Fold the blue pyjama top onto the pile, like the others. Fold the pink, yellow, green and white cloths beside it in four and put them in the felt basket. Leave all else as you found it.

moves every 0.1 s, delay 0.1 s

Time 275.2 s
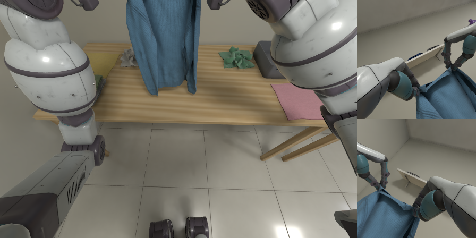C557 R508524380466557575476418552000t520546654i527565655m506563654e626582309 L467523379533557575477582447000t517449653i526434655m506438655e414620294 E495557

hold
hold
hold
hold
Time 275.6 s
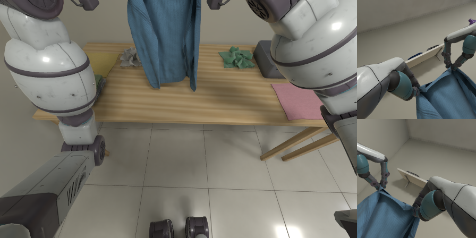C557 R508524380466557575476418552000t520546654i527565655m506563654e626581308 L467524379533557575477582447000t517449653i526434655m506438655e414620294 E495557

hold
hold
hold
hold
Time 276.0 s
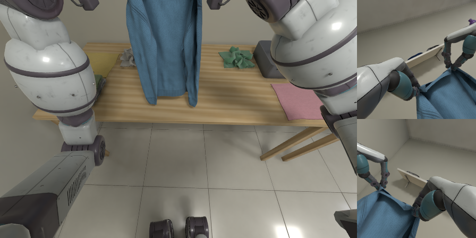C557 R508524380466557574476418552000t520546654i527565655m506563654e626581308 L467524379533557575477582447000t517449653i526434655m506438655e414620294 E495557

hold
R504504499499500500500 L504504499499500500500
R509509498499500499500 L509510498499500501500
R514514498498500499500 L514515498498500501500
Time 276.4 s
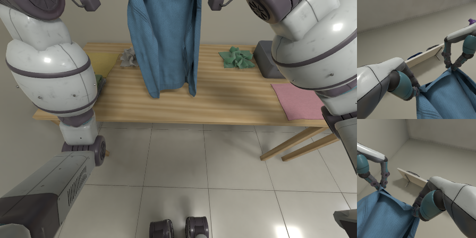C557 R509525380466558574476419553000t520546654i527565655m506563654e627582307 L468525379533558575477581447000t517449653i526434655m506438655e415620294 E495557

R515517498497500499500 L516518499497500502500
R511520501496500498500 L512520501497500502500
R506521505496500498500 L506521504497500502500
R501520511496500498500 L501520511496500501500
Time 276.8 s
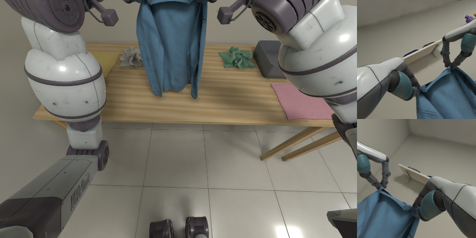C557 R514533380467562571474421556000t520546654i527565655m506563654e632583301 L473533379531562572475579443000t517449653i526434655m506438655e416623291 E495557

R499520516496500498500 L499520517496500501500
R499519519496500498500e499501501 L499520520496500502500
R500519520496500498500e499500501 L499520520496500502500
R501518519497500499500e498501501 L500518518497500502500
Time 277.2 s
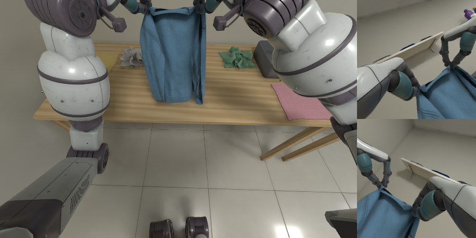C557 R514542386469567568472426561000t520546654i527565655m506563654e632584300 L473542386529567568473574439000t517449653i526434655m506438655e416625289 E495557

R500519518497500499500 L500519518497500502500
R500518519496500498500 L500518518496500502500
R500517519496500498500 L499517518496500501500
R500518519496500498500 L499518519496500501500
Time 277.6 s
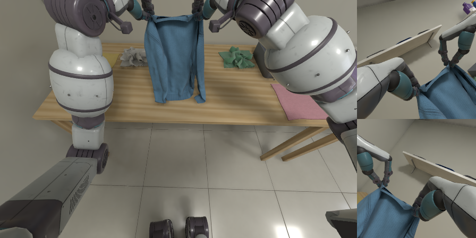C557 R514550394471571564470430565000t520546654i527565655m506563654e631585301 L473550394528571564471570435000t517449653i526434655m506438655e416624289 E495557

R500518519496500499500 L500518519497500502500
R500516519497500499500 L500517519497500502500
R500518519497500498500 L500517519496500502500
R500518519496500498500 L500517519496499501500e505498504
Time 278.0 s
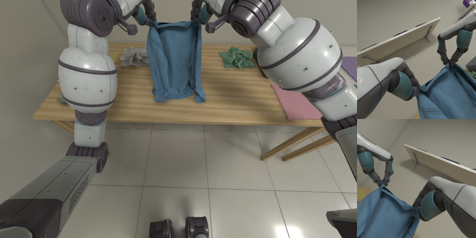C557 R513558402472575560469434568000t520546654i527565655m506563654e629586303 L473558402526575560470566431000t517449653i526434655m506438655e416624290 E495557

R500517519496500498500 L500517519496499501500e506498504
R501517519496500498500 L500518519496500502500e503497504
R500517519496500498500 L500517519497500502500
R500517519496500498500 L499517519496500502500
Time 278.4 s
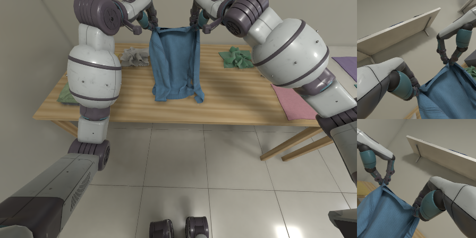C557 R513566410475580555467439572000t520546654i527565655m506563654e626586305 L473566410524579556469561427000t517449653i526434655m506438655e418623292 E495557

R500517519496500498500 L499517519496500502500
R500517520496500498500e494497508 L499517519496500502500
R500517520496500498500e493496508 L500517520495500502500
R500517519496500498500e492497508 L500517520495500502500e493488509
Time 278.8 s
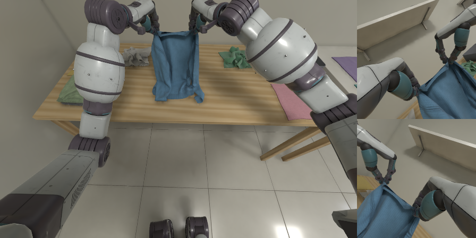C557 R513573419477584550465445576000t520546654i527565655m506563654e623585309 L473573418522583551467555423000t517449653i526434655m506438655e418620295 E495557

R500517519495500498500 L500517519496500502500e484485509
R500518519495500498500 L498518519496500502500e488488509
R500516520496501498500 L499517520496500502500e498490509
R501517520496501498500 L500517520496500502500
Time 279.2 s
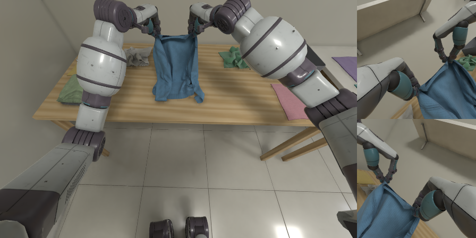C557 R513581427480587544463452579000t520546654i527565655m506563654e619584312 L473581427520587545465549420000t517449653i526434655m506438655e415615299 E495557

R501516519496500498500 L500516519496500502500
R500513515497500498500 L499513515496500502500
R500509511498500499500 L499509511
R500504506 L500505505499500501500
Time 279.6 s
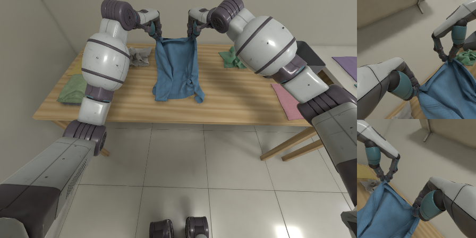C557 R513588434482590539462457582000t520546654i527565655m506563654e614583316 L473588434517590539464543417000t517449653i526434655m506438655e416611302 E495557

hold
hold
hold
hold
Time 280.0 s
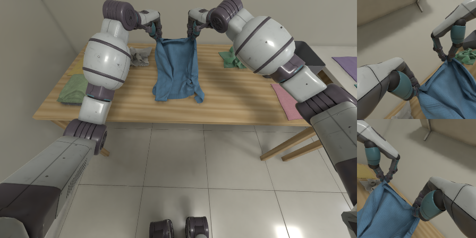C557 R513588435482590539462457582000t520546654i527565655m506563654e613583317 L473588435517591539464542417000t517449653i526434655m506438655e417611303 E495557

hold
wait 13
R500500499
R500500498 L499500499 B501500500
R501500498 L499500497 B502500500
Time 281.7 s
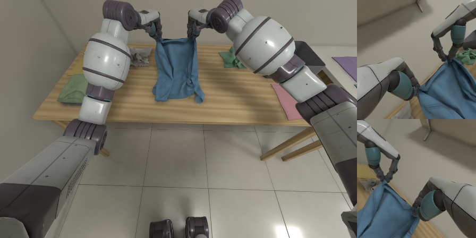C557 R513588435482590539462457582000t520546654i527565655m506563654e613584317 L473588435517591539464542417000t517449653i526434655m506438655e417611303 E495557

R501500497 L499500496 B504499500
R500500496 L500501496 B505499500
R500500495 L500501496 B506499500
R500500494 L499501494 B506499500
